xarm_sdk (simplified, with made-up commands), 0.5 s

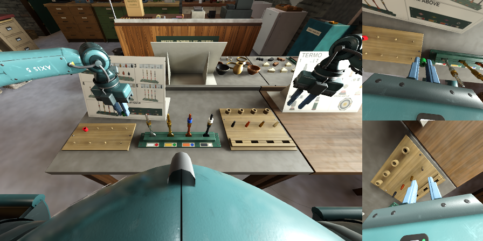R 476 -468 160, 0 0 -100, -50 -86 0, 28. L 440 230 147, 0 0 -100, -10 -99 0, 17. Base. Head 0 50. Camera 106 0 493, 64 0 -77, 0 -100 0
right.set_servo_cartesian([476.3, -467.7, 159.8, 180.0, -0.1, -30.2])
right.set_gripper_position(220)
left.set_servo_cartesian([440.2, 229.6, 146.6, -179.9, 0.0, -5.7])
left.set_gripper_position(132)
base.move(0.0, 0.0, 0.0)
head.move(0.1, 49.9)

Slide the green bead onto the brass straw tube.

right.set_servo_cartesian([476.7, -467.5, 160.0, 180.0, -0.2, -30.2])
left.set_servo_cartesian([418.7, 115.2, 205.4, -180.1, -0.2, -1.9])
left.set_gripper_position(79)
base.move(-0.3, -0.2, 0.0)
